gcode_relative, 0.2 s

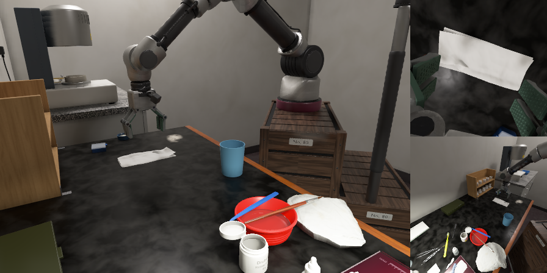R 761 327 92, 0 -1 -100, 63 77 -1, 106. Camera 286 1145 376, 29 -90 -31, -96 -29 -3

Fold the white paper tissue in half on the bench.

G91 G1 X-12.5 Y11.0 Z34.5 A0.1 B-0.1 C-0.1 S111.7
